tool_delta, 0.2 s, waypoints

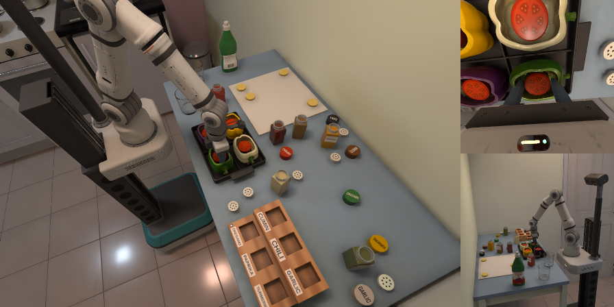R -92 724 487, -5 100 -2, 37 0 -93, 56. Base. Camera 787, -6 83 56, 100 7 0

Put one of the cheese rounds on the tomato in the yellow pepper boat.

R499500481
